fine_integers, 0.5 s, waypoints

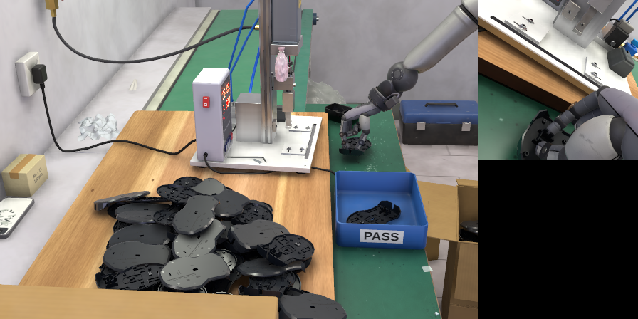R 476 -422 0, 7 25 -97, 96 -28 0, 4, tips 13 27 104, 13 51 105, 5 38 54, -8 35 48. Camera 554 1032 670, 12 -89 -44, -99 -12 -3
47573,-42169,0,-23767,-17795,-3114,436,1269,2748,10367,1346,5105,10468,541,3782,5363,-814,3523,4823

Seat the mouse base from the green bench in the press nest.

44816,-42370,9,-19358,-22037,-2548,0,1300,3324,10194,1421,4506,10304,539,3801,5367,-809,3453,4881
